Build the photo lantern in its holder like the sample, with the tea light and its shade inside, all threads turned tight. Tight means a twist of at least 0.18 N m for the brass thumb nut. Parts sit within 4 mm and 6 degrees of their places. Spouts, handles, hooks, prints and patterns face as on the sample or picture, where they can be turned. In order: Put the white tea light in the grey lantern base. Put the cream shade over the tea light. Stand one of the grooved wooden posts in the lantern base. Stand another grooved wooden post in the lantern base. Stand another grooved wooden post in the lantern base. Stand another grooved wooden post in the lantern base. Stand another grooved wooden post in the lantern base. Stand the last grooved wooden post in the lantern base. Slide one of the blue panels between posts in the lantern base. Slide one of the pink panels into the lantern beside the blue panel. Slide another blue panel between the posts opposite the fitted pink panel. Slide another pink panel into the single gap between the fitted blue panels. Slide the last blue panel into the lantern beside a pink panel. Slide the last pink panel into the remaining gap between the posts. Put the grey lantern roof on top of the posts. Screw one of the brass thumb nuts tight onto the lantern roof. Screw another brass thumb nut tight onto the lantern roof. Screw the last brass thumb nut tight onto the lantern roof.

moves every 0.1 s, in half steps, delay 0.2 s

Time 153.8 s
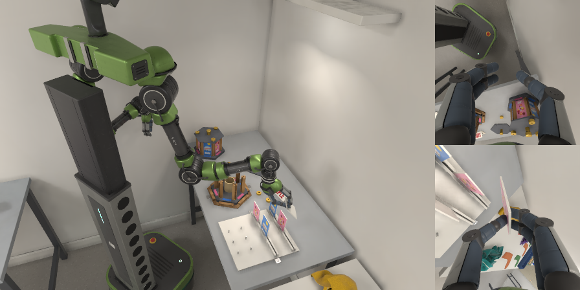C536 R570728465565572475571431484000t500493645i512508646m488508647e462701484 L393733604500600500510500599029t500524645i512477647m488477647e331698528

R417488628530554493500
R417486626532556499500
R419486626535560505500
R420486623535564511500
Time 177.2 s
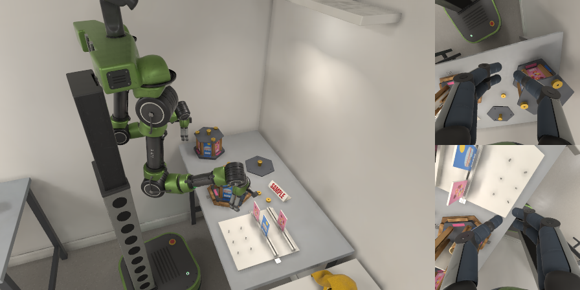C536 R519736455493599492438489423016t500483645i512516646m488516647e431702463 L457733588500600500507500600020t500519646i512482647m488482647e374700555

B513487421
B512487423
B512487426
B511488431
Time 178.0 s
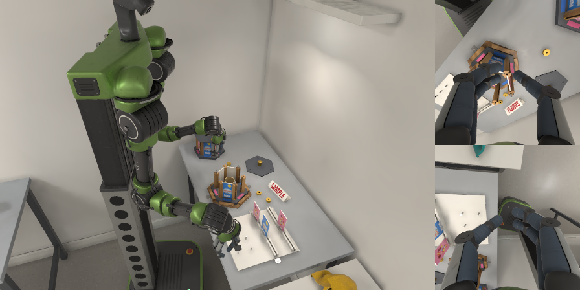C536 R502736403490599496411489456016t500483645i512516646m488516647e425702447 L501733550500600500549500587020t500519646i512482647m488482647e412700555

B505495468
B504496477
B503498486
hold
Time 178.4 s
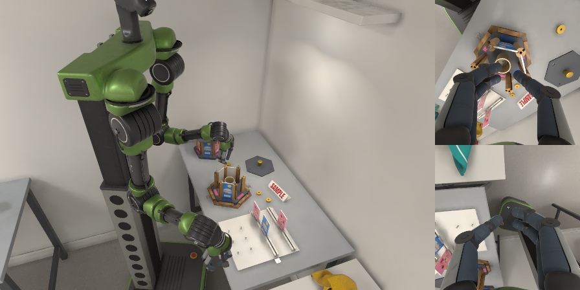C536 R495736392489599497407489466016t500483645i512516646m488516647e422702444 L509733539500600500557500582020t500519646i512482647m488482647e420700553

hold
hold
hold
hold
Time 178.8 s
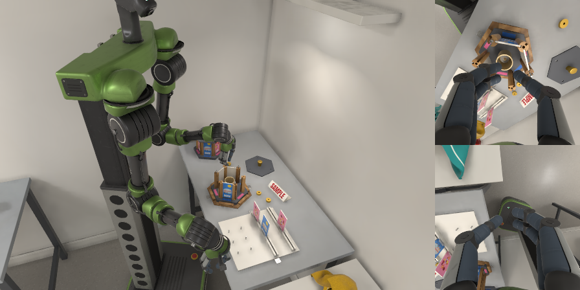C536 R494736392489599497406489467016t500483645i512516646m488516647e422702444 L510733538500600500558500581020t500519646i512482647m488482647e421700553

hold
L507504483500504500500
L515510465500510502500
L530520433502520504500
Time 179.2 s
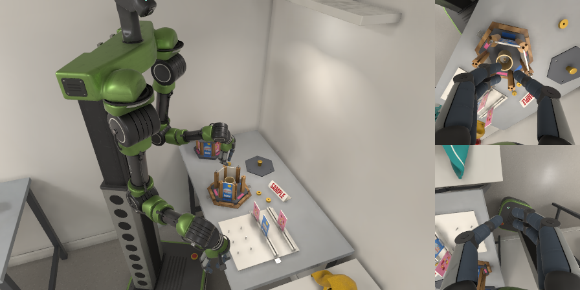C536 R494736392489599497406489467016t500483645i512516646m488516647e422702444 L510733537500600500558500581020t500519646i512482647m488482647e422700553

L542526406503530508500
L552532383503536508500
L557536371503538508500
L559538366503540508500
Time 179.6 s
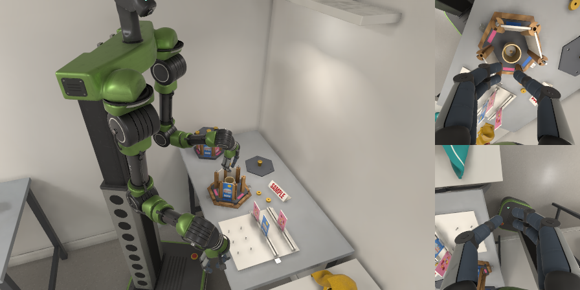C536 R494736392489599497406489467016t500483645i512516646m488516647e422702444 L516738523497600502570501571020t500519646i512482647m488482647e433702550

L559538366505540508500
L559536366505540508500
L557536369505540508500
L552532379503538506500
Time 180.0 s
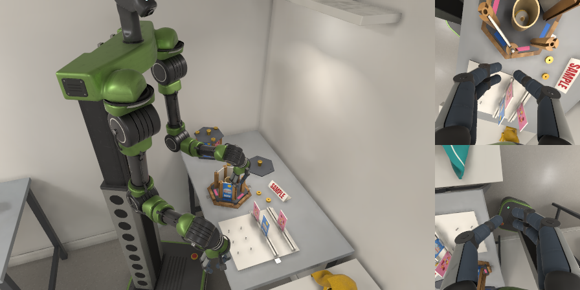C536 R494736392489599497406489467016t500483645i512516646m488516647e422702444 L527744501492599507585503553020t500519646i512482647m488482647e449703540

L545528396502532504500
L532520427502522502500
L520512456500514502500
hold
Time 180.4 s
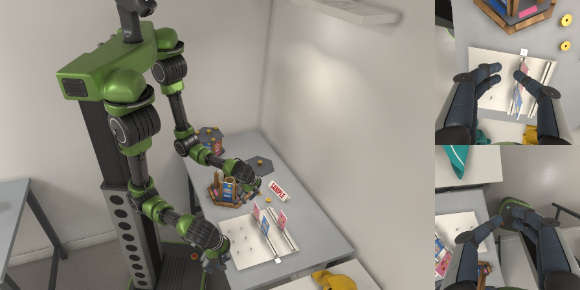C536 R494736391489599497406489467016t500483645i512516646m488516647e422702444 L535750482491599511593505536020t500519646i512482647m488482647e460700528

hold
hold
hold
hold
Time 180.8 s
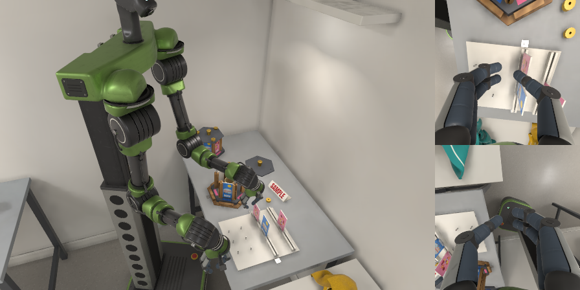C536 R494736392489599497406489467016t500483645i512516646m488516647e422702444 L536750479490599512594505533020t500519646i512482647m488482647e462699526

hold
hold
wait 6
L511502507
L525504512498500502500
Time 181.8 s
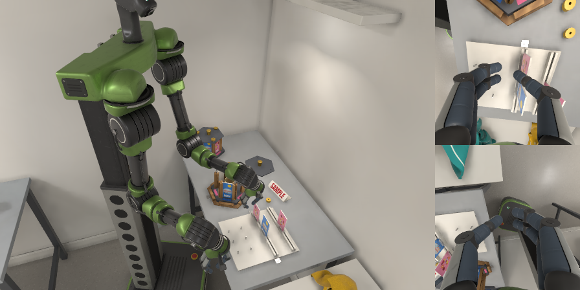C536 R494736392489599497406489467016t500483645i512516646m488516647e422702444 L536750479490599511594505533020t500519646i512482647m488482647e462699526

L542508518499498506500
L552514522497498508500
L544524518
L529534514
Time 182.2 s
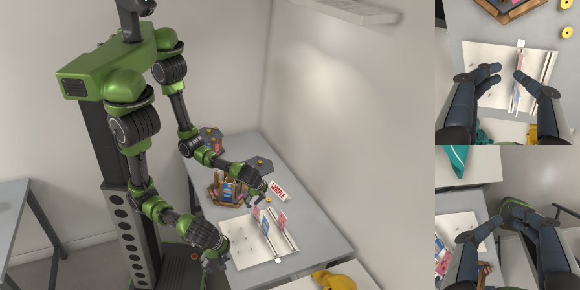C536 R494736392489599497406489467016t500483645i512516646m488516647e422702444 L542752482487599510594508534020t500519646i512482647m488482647e466698525

L513536507
L502534504500500500500
L498522502
hold
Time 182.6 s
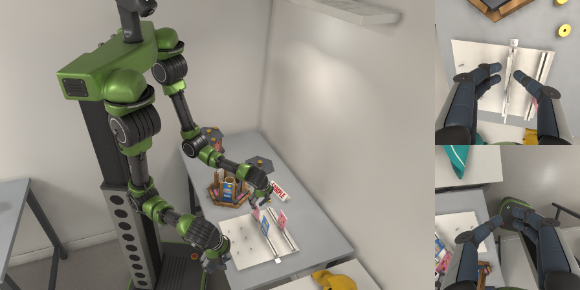C536 R494736392489599497406489467016t500483645i512516646m488516647e422702444 L546758483486598510594510534020t500519646i512482647m488482647e469697524

L498502502
Lt500495500i500504500m500505500
Lt500494500i500505500
Lt500494500i500505500m500506500
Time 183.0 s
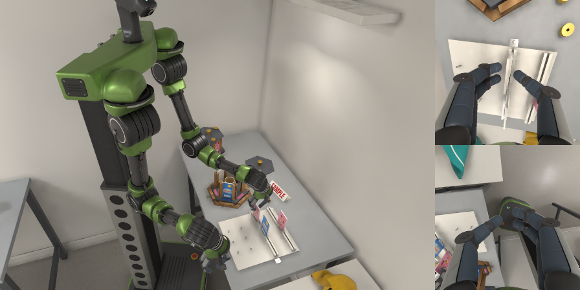C536 R494736392489599497406489467016t500483645i512516646m488516647e422702444 L546759483486598510594510534019t500518646i512483647m488483647e469697524

Lt500494500i500505500m500506500
Lt500494500i500505500m500506500
Lt500494500i500505500m500506500
Lt500495500i500505500m500506500
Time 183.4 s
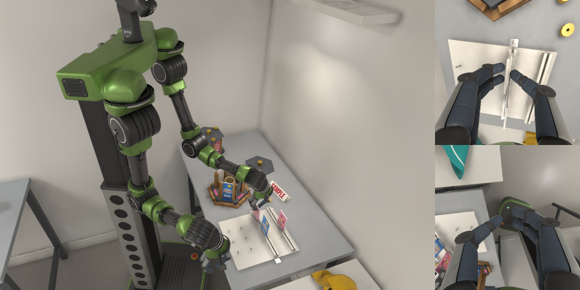C536 R494736392489599497406489467016t500483645i512516646m488516647e422702444 L546759483486598510594510534004t500510646i512489647m488490647e469697524

Lt500499499i500503500m500501499
L498500502t500491495i500506497m500508496
L498502502t500482490i500512494m500514493
Lt500477487i500516492m500518491
L498502502i500516492
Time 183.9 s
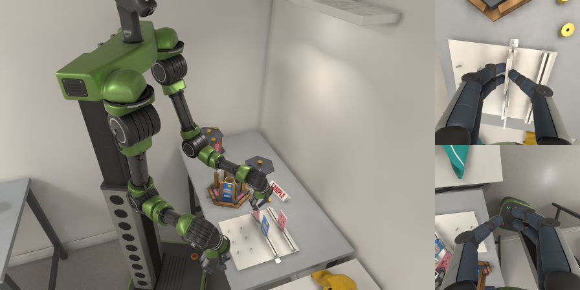C536 R494736392489599497406489467016t500483645i512516646m488516647e422702444 L546759483486598510594510534000t500508646i512491647m488492647e469697524

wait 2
L498492502
L498482502
L495462506
L485444513
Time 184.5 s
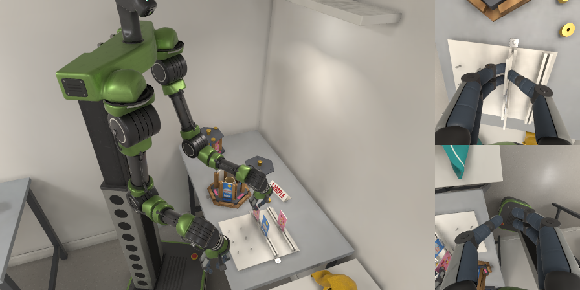C536 R494736392489599497406489467016t500483645i512516646m488516647e422702444 L546759483486598510594510534000t500507645i512492646m488492647e469697524

L468424527
L451408542
L437396558
L428392567
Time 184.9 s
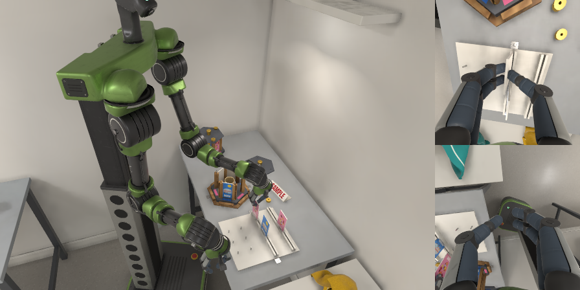C536 R494736391489599497406489467016t500483645i512516646m488516647e422702444 L543749486486599510594510534000t500507645i512492646m488492647e465699528

L422390571
L418392573
L412406578
L407426584
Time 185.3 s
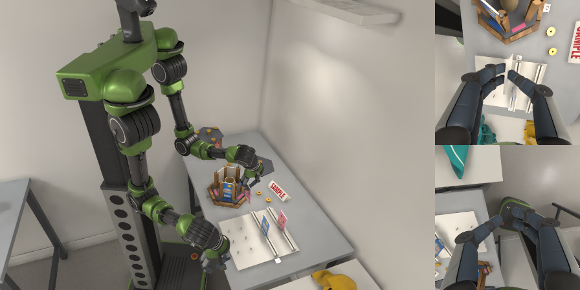C536 R494736392489599497406489467016t500483645i512516646m488516647e422702444 L531731497487599509594509534000t500507645i512492646m488492647e455702535

L398454593
L392476598t500480489i500517492m500518491
L394496596
L405510587
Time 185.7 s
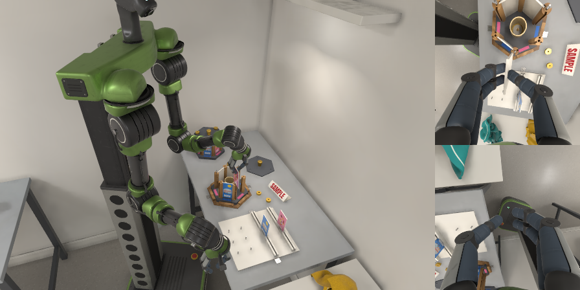C536 R494736391489599497406489467016t500483645i512516646m488516647e422702444 L516719511487599509594510534000t500507645i512492646m488492647e441703545

L429524564
L453534542
L478532520
L491524509
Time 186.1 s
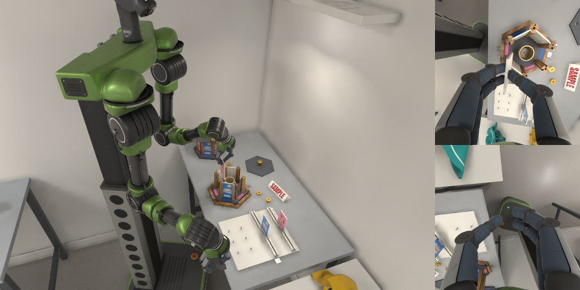C536 R494736392489599497406489467016t500483645i512516646m488516647e422702444 L501722525486599509594510534000t500507645i512492646m488492647e425700556

hold
hold
hold
L498500500
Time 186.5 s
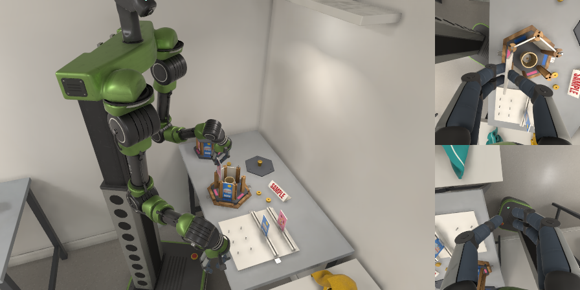C536 R494736392489599497406489467016t500483645i512516646m488516647e422702444 L499725526486599510594510534000t500507645i512492646m488492647e422700558

hold
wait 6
L498500504498502502500
L499502506498502504500
L497506508497502506500
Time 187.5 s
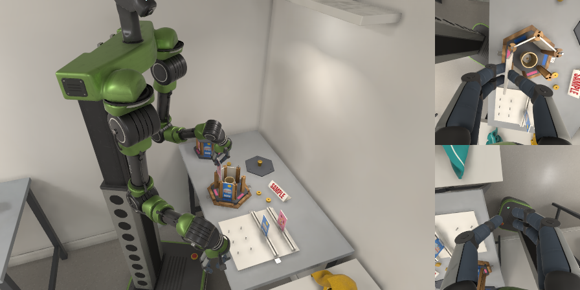C536 R494736392489599497406489467016t500483645i512516646m488516647e422702444 L499726526486598510594510534000t500507645i512492646m488492647e422700557

L497508508
L499510506498500504500
L498510504
L498510502
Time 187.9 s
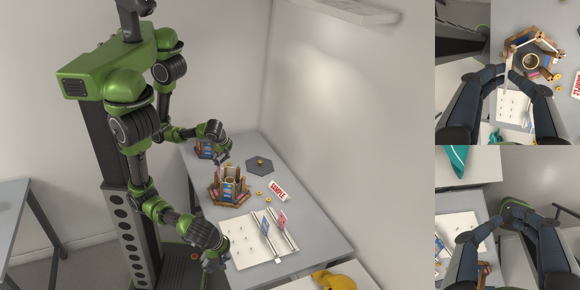C536 R494736392489599497406489467016t500483645i512516646m488516647e422702444 L499727528483598508593514533000t500507645i512492646m488492647e421700557

L498510500
hold
hold
hold
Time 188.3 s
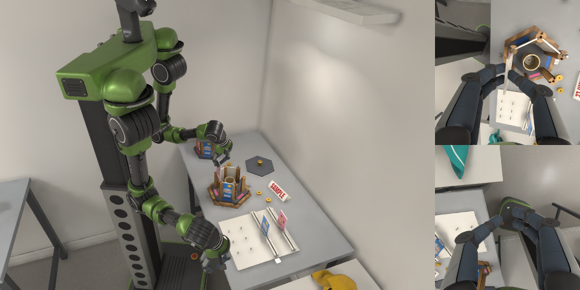C536 R494736392489599497406489467016t500483645i512516646m488516647e422702444 L499729528482598508593514533000t500507645i512492646m488492647e421700557

Lt500481490i500517491
hold
hold
L498516502
L498534502
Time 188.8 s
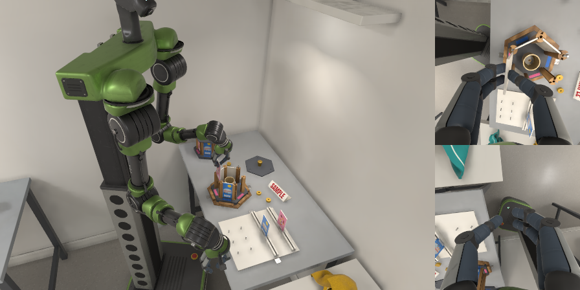C536 R494736392489599497406489467016t500483645i512516646m488516647e422702444 L499729528482598508593514533000t500507645i512492646m488492647e421700557

L498560502
L498576500
L498588500
L498592500
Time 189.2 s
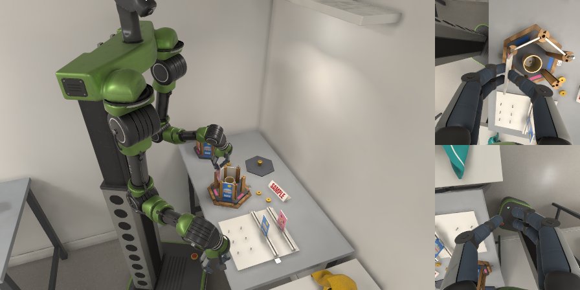C536 R494736392489599497406489467016t500483645i512516646m488516647e422702444 L499737528482598509593515533000t500507645i512492646m488492647e419699558

L498584500
L498570500
L498546500
L498526500
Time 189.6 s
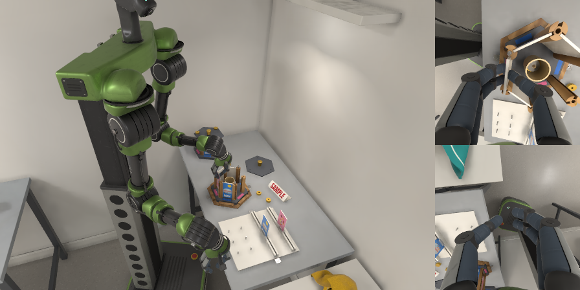C536 R494736392489599497406489467016t500483645i512516646m488516647e422702444 L499752528482598509593515533000t500507645i512492646m488492647e417698559

hold
hold
hold
hold
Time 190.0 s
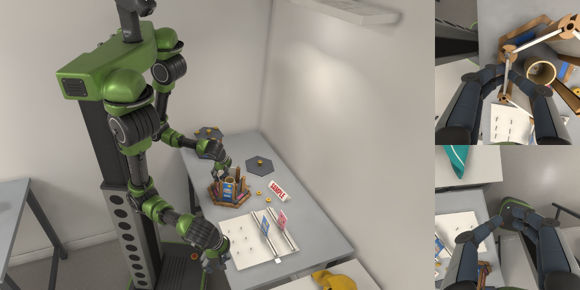C536 R494736392489599497406489467016t500483645i512516646m488516647e422702444 L499755528482598508593514533000t500507645i512492646m488492647e417698559

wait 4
L500500500t500478488i500520489m500521489
L500500500500498500500t500477487i500521489m500522488
hold
Lt500482491i500516492m500517492
Lt500494498i500506498m500506498
L500498502t500501500i500499500m500499500
Lt500502500i500498500m500498500
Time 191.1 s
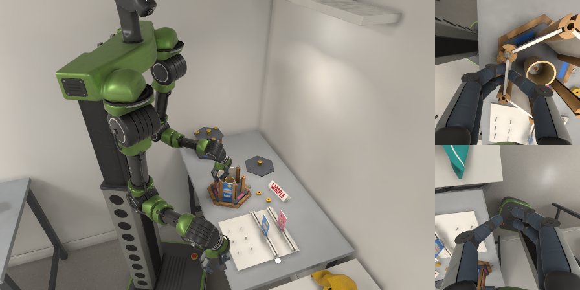C536 R494736392489599497406489467016t500483645i512516646m488516647e422702444 L499755528482598508593514534000t500508645i512492646m488492647e417698559

Lt500503499i500497499m500497499
Lt500504499i500496499m500496499
L500498500t500507500i500494500m500494500
L498492498
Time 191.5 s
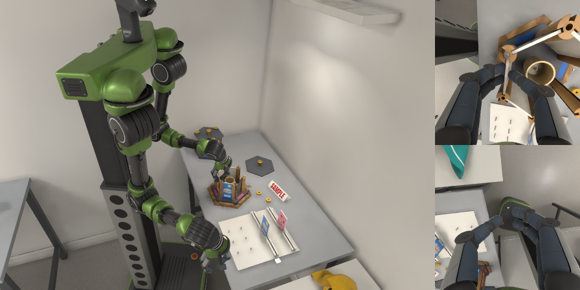C536 R494736392489599497406489467016t500483645i512516646m488516647e422702444 L499755528482598508593514534005t500511645i512489646m488489646e417698559

L496482498i500497501
L498466498498498502500m500499500
L501454494496494504500t500503500i500498500m500498500
L513454485491478507500i500498500m500498500
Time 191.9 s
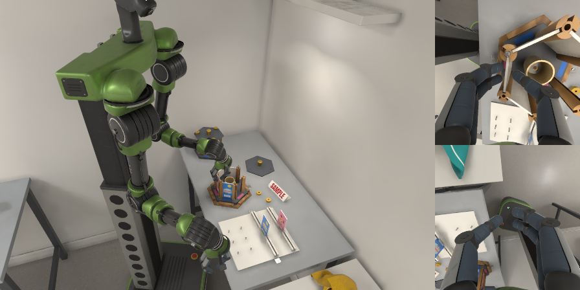C536 R494736392489599497406489467016t500483645i512516646m488516647e422702444 L499753527482598508593515534016t500517645i512484647m488484647e417698559

L522460474487460511500
L533472461483442514500
L538480453481428514500
L541488446479422512500
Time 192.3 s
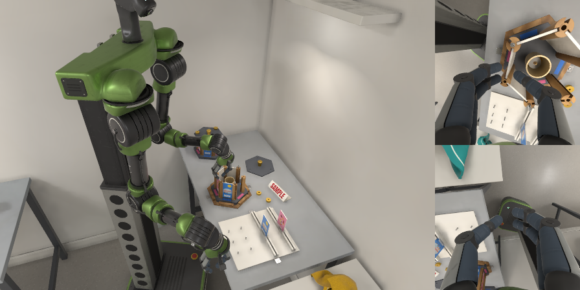C536 R494736392489599497406489467016t500483645i512516646m488516647e422702444 L502746523476597497584522550020t500519645i512482647m488482647e424701554

L543490446477418510500
L541490446473418508500
L540492448472420504500
L538496449472420502500
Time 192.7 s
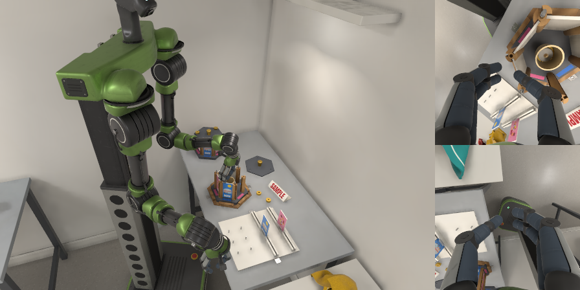C536 R494736392489599497406489467016t500483645i512516646m488516647e422702444 L509744513477593472551536578020t500519645i512482647m488482647e435703548

L536500449474418500500
L537504445476418498500
L537508443480416498500
L539510440484416497500
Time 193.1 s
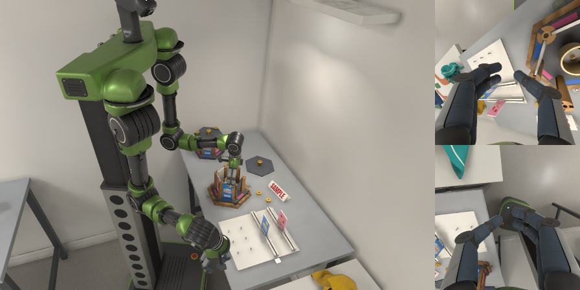C536 R494736392489599497406489467016t500483645i512516646m488516647e422702444 L517744503495587451510549586020t500519645i512482647m488482647e438703546

L541508438486414499500
L541508436488414501500
L543508436490414503500
L542510434492414505500
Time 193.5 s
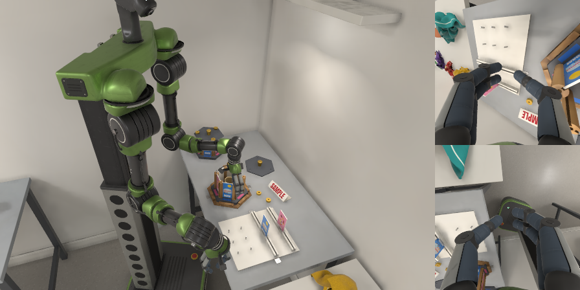C536 R494736392489599497406489467016t500483645i512516646m488516647e422702444 L524745492522582448469557576020t500519645i512482647m488482647e441703545

L544510434495412506500
L544508432497414510500
L544508434497414514500
L544508434498416518500
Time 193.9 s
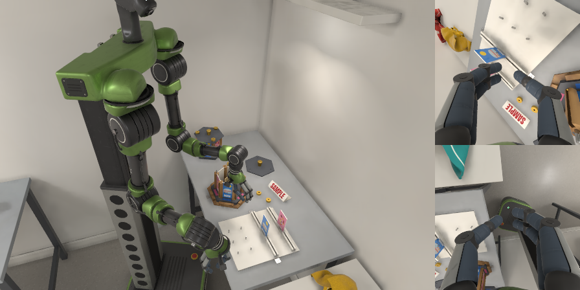C536 R494736392489599497406489467016t500483645i512516646m488516647e422702444 L533747481543582462434557549020t500519645i512482647m488482647e449703541

L544508434498416520500
L544506434496416524500
L545506436494418527500
L541506442492424525500
